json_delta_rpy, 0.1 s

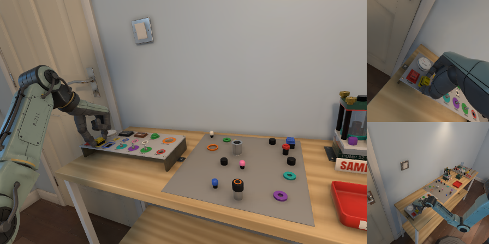R 396 355 69, 2 1 -100, 91 41 2, 15, tips 20 33 148, 20 81 150, 8 54 76, -14 51 67. Camera 244 -344 333, 57 74 -35, 76 -64 -12

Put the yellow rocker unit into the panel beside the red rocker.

{"arm": {"grip": 0.12}}
